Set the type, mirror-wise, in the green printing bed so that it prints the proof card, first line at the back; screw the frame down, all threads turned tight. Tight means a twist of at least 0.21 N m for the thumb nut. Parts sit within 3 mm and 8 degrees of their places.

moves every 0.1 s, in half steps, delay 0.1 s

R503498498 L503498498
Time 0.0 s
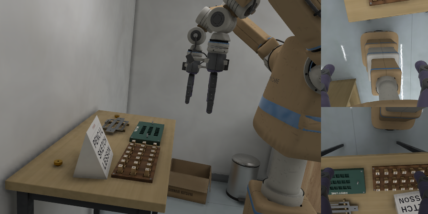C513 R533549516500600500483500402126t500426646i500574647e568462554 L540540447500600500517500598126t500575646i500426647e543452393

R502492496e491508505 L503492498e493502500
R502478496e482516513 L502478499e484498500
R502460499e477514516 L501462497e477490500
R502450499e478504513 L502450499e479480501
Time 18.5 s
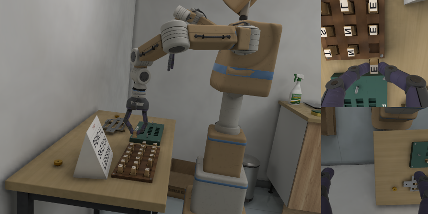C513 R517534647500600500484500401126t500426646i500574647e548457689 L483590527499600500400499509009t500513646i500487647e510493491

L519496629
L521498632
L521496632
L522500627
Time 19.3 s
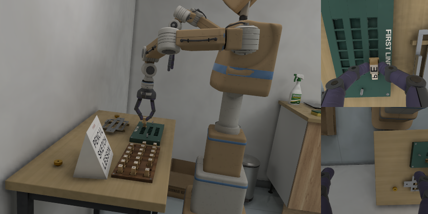C513 R517534647500600500484500401126t500426646i500574647e548457689 L490593575500600499400500509009t500513646i500487647e510500533

L503524501
hold
hold
hold
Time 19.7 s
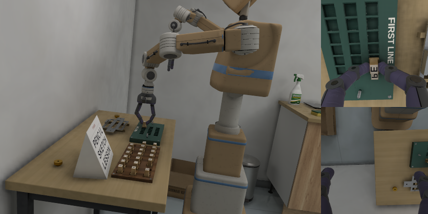C513 R517534647500600500484500401126t500426646i500574647e548457689 L490598576500600500400500509009t500513646i500487647e511502534

hold
hold
L501498495
L503498493
hold
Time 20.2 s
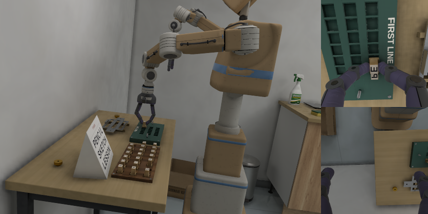C513 R517534647500600500484500401126t500426646i500574647e548457689 L489598576500600500400500509009t500513646i500487647e511502533

hold
hold
L502504496
L502510496
L503512498
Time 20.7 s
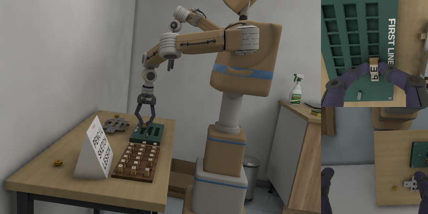C513 R517534647500600500484500401126t500426646i500574647e548457689 L490599576500600500400500509009t500513646i500487647e511503533

L503510498
hold
hold
hold
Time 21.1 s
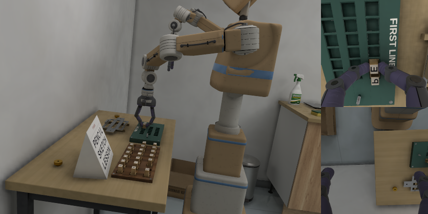C513 R517534647500600500484500401126t500426646i500574647e548457689 L490601576500600500400500509009t500513646i500487647e511504534

Lt500498500i500503499
L503500498t500499500i500501500
L503498498t500502500i500498500
Lt500504500i500496500
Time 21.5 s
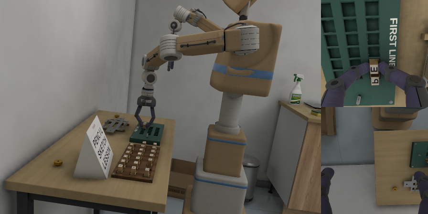C513 R517534647500600500484500401126t500426646i500574647e548457689 L490601576500600500400500509011t500513646i500486647e511504534

L503494498t500504500i500495500
L505488497t500504500
L503466493i500498500
L504450484
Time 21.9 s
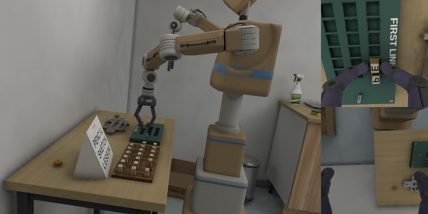C513 R517534647500600500484500401126t500426646i500574647e548457689 L490598575500600500400500509020t500518646i500482647e511503533

L505450446e480462440
L509466402
L509480371
L510492361
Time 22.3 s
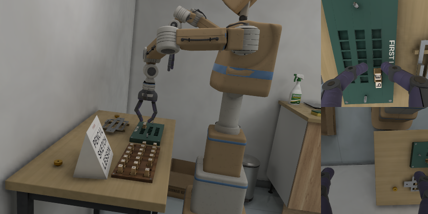C513 R517534647500600500484500401126t500426646i500574647e548457689 L491591559499600500400499509020t500519646i500482647e507496514

L509496359
L511498358
L511502363
L511508370
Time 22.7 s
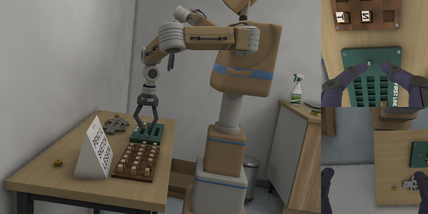C513 R517534647500600500484500401126t500426646i500574647e549457689 L492591530499600500400499509020t500519646i500482647e512495487

L507528407e528506441
L506548448
L503550477
L502536496
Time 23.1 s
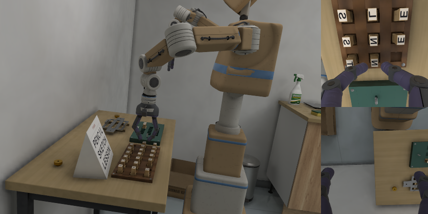C513 R517534647500600500484500401126t500426646i500574647e548457689 L493599516500600500400500509020t500519646i500482647e516498479

L502518503
hold
hold
hold
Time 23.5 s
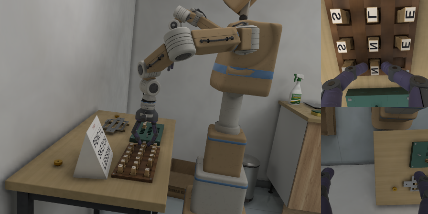C513 R517534647500600500484500401126t500426646i500574647e548456689 L493602516500600500400500509020t500519646i500482647e516500479

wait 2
L501496502
L502496503
L502496503
hold
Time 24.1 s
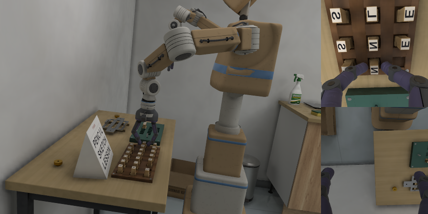C513 R517534647500600500484500401126t500426646i500574647e548456689 L493602517500600500400500509020t500519646i500482647e516500480

hold
Lt500494500i500506500
L502498503
Li500506500
Lt500494500i500506500
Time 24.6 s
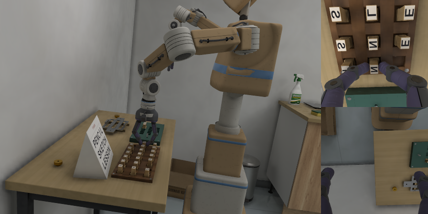C513 R517534647500600500484500401126t500426646i500574647e548456689 L493602517500600500400500509011t500514646i500486647e516500480

L503498501t500497499i500504498
L503494501t500496498i500506497
L503472501t500497498
L501446506
L498434543
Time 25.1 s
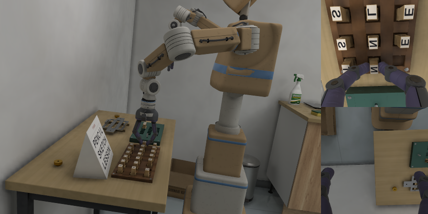C513 R517534647500600500484500401126t500426646i500574647e548456689 L493599517500600500400500509009t500513646i500487647e516497479

L497438584
L494458622
L492482638
L493496647e469506638
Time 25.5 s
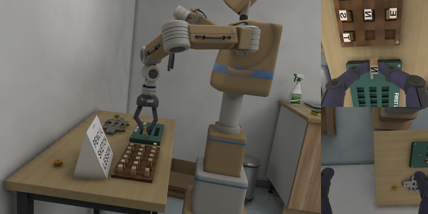C513 R517534647500600500484500401126t500426646i500574647e548456689 L491589535499600500400499509009t500513646i500487647e509494496

L493500644e482506641
L494510634
L496524617
L498536571
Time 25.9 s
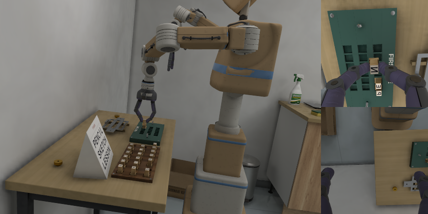C513 R517534647500600500484500401126t500426646i500574647e548456689 L490591564500600499400500509009t500513646i500487647e508497523

L499540529
L500526500
L502510496
hold
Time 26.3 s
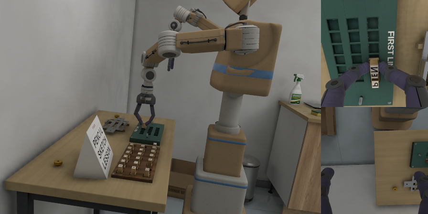C513 R517534647500600500484500401126t500426646i500574647e548456689 L489597571500600500400500509009t500513646i500487647e509501528

hold
hold
hold
L502498496
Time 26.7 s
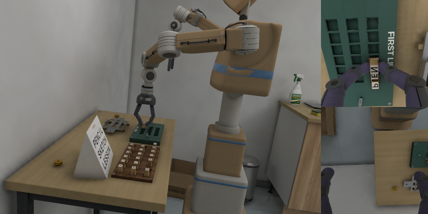C513 R517534647500600500484500401126t500426646i500574647e548456689 L489597571500600500400500509009t500513646i500487647e509501528

L503498493
hold
hold
hold
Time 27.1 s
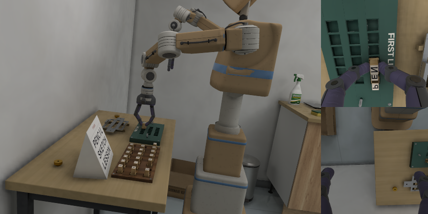C513 R517534647500600500484500401126t500426646i500574647e548456689 L489598570500600500400500509009t500513646i500487647e509501528

L502504499
L502512499
L503514498
L502512496
hold
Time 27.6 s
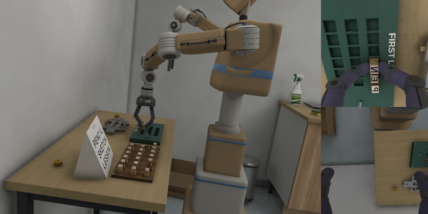C513 R517534647500600500484500401126t500426646i500574647e548456689 L489600570500600500400500509009t500513646i500487647e510503528

hold
hold
L502500499t500498499i500503499
Lt500499500i500501500
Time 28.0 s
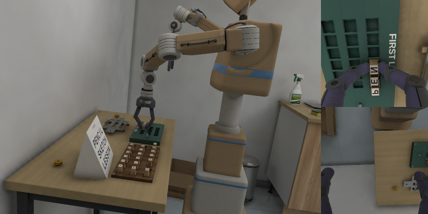C513 R517534647500600500484500401126t500426646i500574647e548456689 L489601570500600500400500509009t500513646i500487647e510503529

L503498498t500502500i500498500
Lt500505500i500496500
L505494497t500505500i500495500
L505486497t500504500i500497500
L503466493
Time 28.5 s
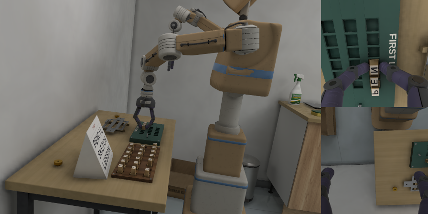C513 R517534647500600500484500401126t500426646i500574647e548456689 L489601570500600500400500509018t500517646i500483647e510503528

L501448483
L497450444
L489464397
L486482368
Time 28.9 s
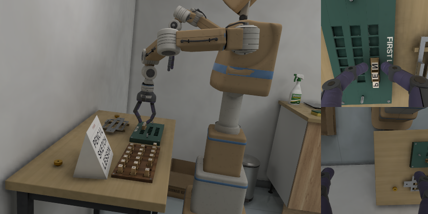C513 R517534648500600500484500401126t500426646i500574647e548456689 L489592563499600500400499509020t500519646i500482647e507497516

L487492354
L488498356e516486390
L486498357e522480401
L486496359e530486407
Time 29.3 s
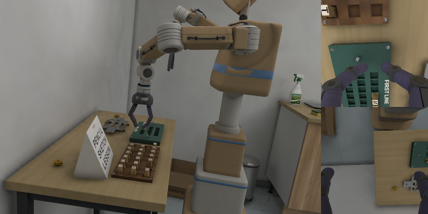C513 R517534647500600500484500401126t500426646i500574647e548457689 L485591533499600500400499509020t500519646i500482647e510494491

L484496358e535494414
L486498357e536492425
L486498357
L486498359
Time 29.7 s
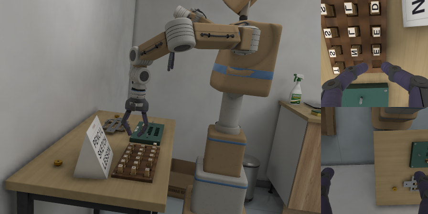C513 R517534647500600500484500401126t500426646i500574647e548457689 L482591504500600500400500509020t500519646i500482647e519491474

L485504367
L489526397
L495548438
L499550475
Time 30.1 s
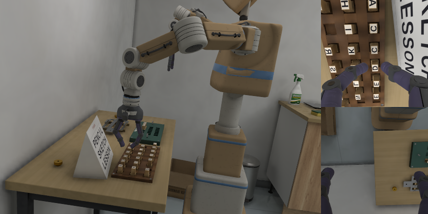C513 R517534647500600500484500401126t500426646i500574647e548457689 L479595479500600500400500508020t500519646i500482647e522495469

L501536495
L504516502
L504504502
hold
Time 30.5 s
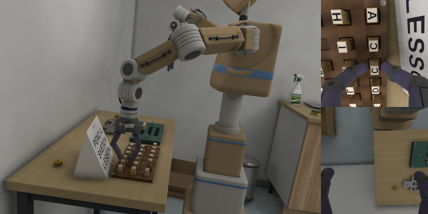C513 R517534647500600500484500401126t500426646i500574647e548457689 L478602477500600500400500509020t500519646i500482647e522498470

hold
hold
hold
L503496505
L502494508
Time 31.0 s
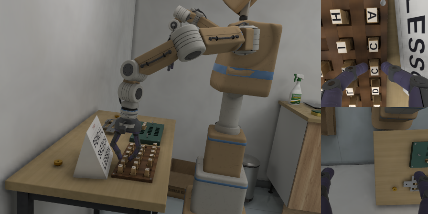C513 R517534647500600500484500401126t500426646i500574647e548457689 L478602477500600500400500509020t500519646i500482647e522498470

hold
hold
hold
Lt500495500i500506500
L504498502
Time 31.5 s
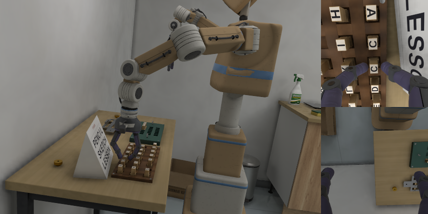C513 R517534647500600500484500401126t500426646i500574647e548457689 L478602478500600500400500509018t500518646i500483647e522498470

Lt500495500
Lt500495500i500506500
Lt500498499i500503499
Lt500497498i500506497
hold
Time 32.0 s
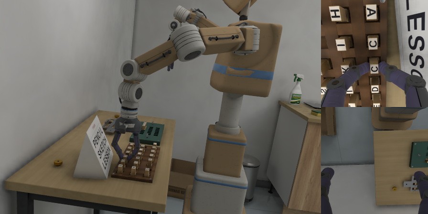C513 R517534647500600500484500401126t500426646i500574647e548457689 L478602478500600500400500509010t500514646i500487648e522498470

Lt500495499i500507498
hold
L504498502
L504490502
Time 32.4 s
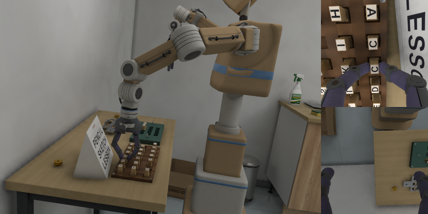C513 R517534647500600500484500401126t500426646i500574647e548457689 L478602478500600500400500509009t500513646i500487647e522498470

L504470502
L503448510
L508434540
L512438574
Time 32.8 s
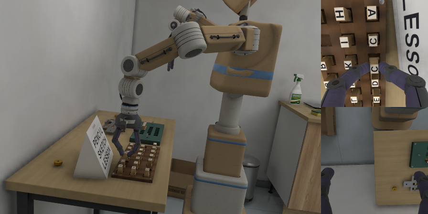C513 R517534647500600500484500401126t500426646i500574647e548457689 L478595479500600500400500509009t500513647i500487647e523493468

L515460607
L519484624
L519496633e458500565
L519498636
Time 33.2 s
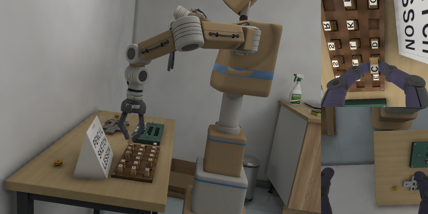C513 R517534647500600500484500401126t500426646i500574647e548456689 L481589502499600499400499509009t500513647i500487647e517491476

L519498633
L520498635
L519496636
L519496636
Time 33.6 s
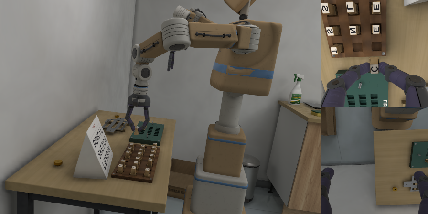C513 R517534647500600500484500401126t500426646i500574647e548456689 L484589529500600499400500509009t500513647i500487647e510493493

L518496631502500499500
L517502625
L516516612
L513530588
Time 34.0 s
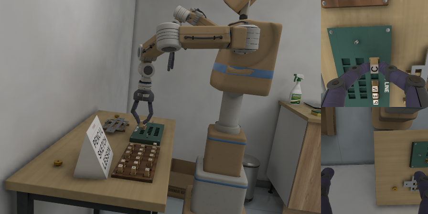C513 R517534647500600500484500401126t500426646i500574647e548456689 L488590556500600500400500509009t500513647i500487647e507496515

L509538550
L504534519
L502520499
hold
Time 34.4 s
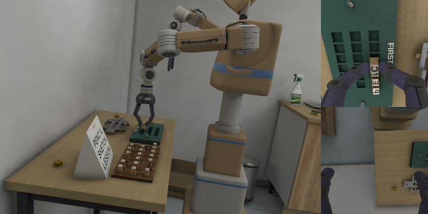C513 R517534647500600500484500401126t500426646i500574647e548456689 L489597565500600500400500509009t500513647i500487647e509501523

hold
hold
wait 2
L502498496
L503498493
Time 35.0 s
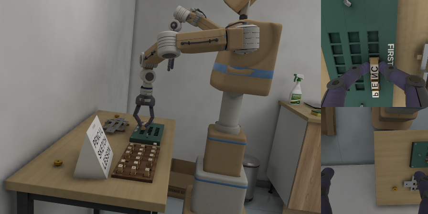C513 R517534647500600500484500401126t500426646i500574647e548456689 L489598565500600500400500509009t500513647i500487647e509501522

hold
hold
hold
L503504498
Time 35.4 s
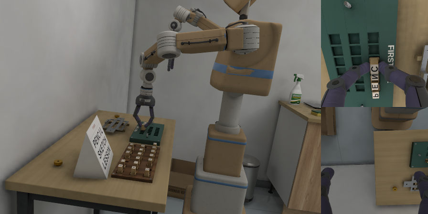C513 R517534647500600500484500401126t500426646i500574647e548456689 L489598565500600500400500509009t500513647i500487647e508501522

L503508498
L503510498
L502508499
L502504499
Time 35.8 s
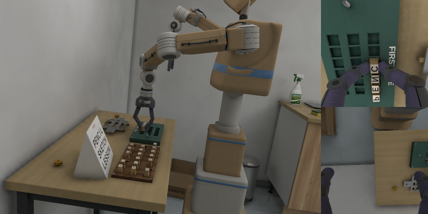C513 R517534647500600500484500401126t500426646i500574647e548456689 L489600565500600500400500509009t500513647i500487647e509503523

L503500498
hold
L503498498
Lt500496499i500505498
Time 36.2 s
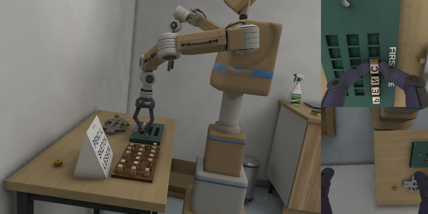C513 R517534647500600500484500401126t500426646i500574647e548456689 L489600565500600500400500509009t500513647i500487647e509503523

Lt500499499i500502499
L503500498t500501500i500499500
L503498498t500503500i500497500
L503496498t500505500i500495500
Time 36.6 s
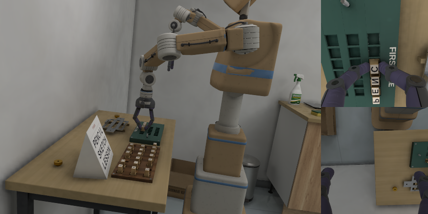C513 R517534647500600500484500401126t500426646i500574647e548456689 L489601565500600500400500509012t500515647i500486648e509503523

L503492498t500506499i500494499
L503486498t500503499i500496499
L503466493i500499500
L502448480e489462478
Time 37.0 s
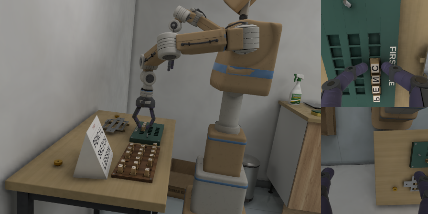C513 R517534647500600500484500401126t500426646i500574647e548456689 L489598564500600500400500509021t500519646i500481647e508502521

L502450433i500501500
L503468389
L501484357
L502494347
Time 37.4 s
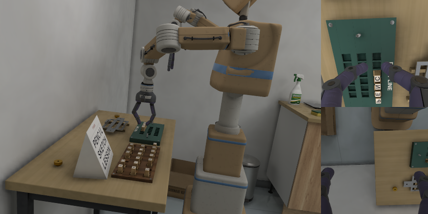C513 R517534647500600500484500401126t500426646i500574647e548457689 L489591546500600500400500509020t500519646i500482647e508495502

L502498347
L503498349
L503498354
L503498349e550488409
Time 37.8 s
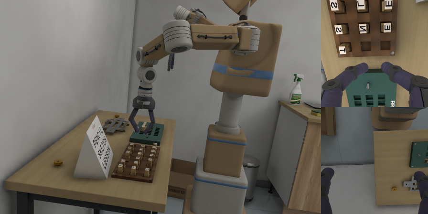C513 R517534647500600500484500401126t500426646i500574647e548457689 L489591514500600501400500509020t500519646i500482647e517493477

L502498352e552484424
L501496355e550490435
L501496355
L503506361
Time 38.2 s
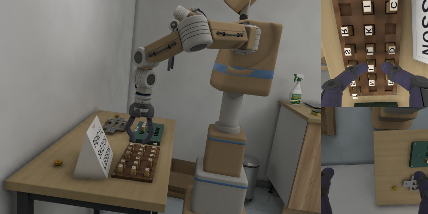C513 R517534647500600500484500401126t500426646i500574647e548457689 L489591483500600501400500509020t500519646i500482647e529491462

L502524394
L501546432
L501548471
L501538495
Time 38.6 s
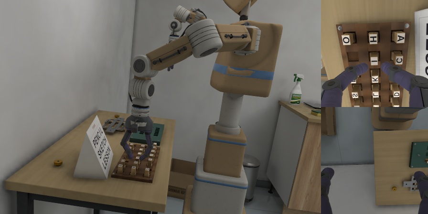C513 R517534647500600500484500401126t500426646i500574647e548457689 L489599467501600501400501509020t500519646i500482647e531495460

L504520502
hold
hold
hold
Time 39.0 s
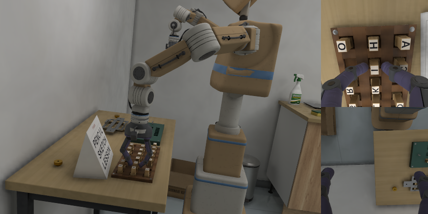C513 R517534647500600500484500401126t500426646i500574647e548457689 L489602467501600500400501509020t500519646i500482647e531497460

hold
hold
L500496504
L501494506
hold
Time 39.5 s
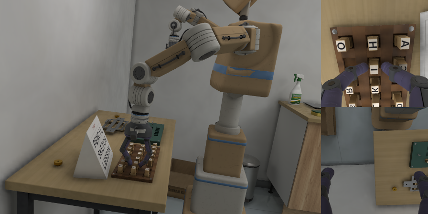C513 R517534647500600500484500401126t500426646i500574647e548457689 L488602467500600500400500509020t500519646i500482647e530496460

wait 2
L503498501t500496500i500505500
hold
L503498501t500496500i500505500
Lt500496500i500505500
